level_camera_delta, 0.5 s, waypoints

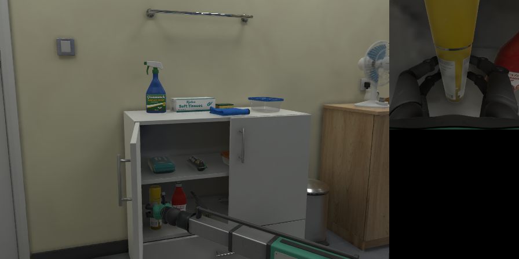R -191 643 1539, -42 21 88, 90 -1 44, 50, tips 19 -33 146, 18 33 146, -18 33 146, -18 -33 146. Camera 1048, 0 16 99, 100 0 0

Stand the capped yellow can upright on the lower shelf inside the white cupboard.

R500501500501500501523t500487500i500514500m500513500r500487500
